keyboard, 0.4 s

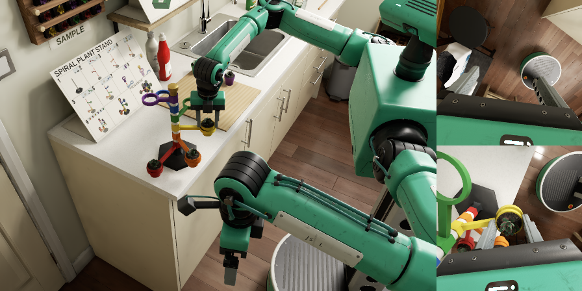R -16 823 979, 0 100 0, 100 0 2, 49. L 49 645 384, 0 100 0, 18 0 98, 110. Base. Camera 979, 2 69 73, 100 -3 0

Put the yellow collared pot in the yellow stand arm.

R> f3 z12
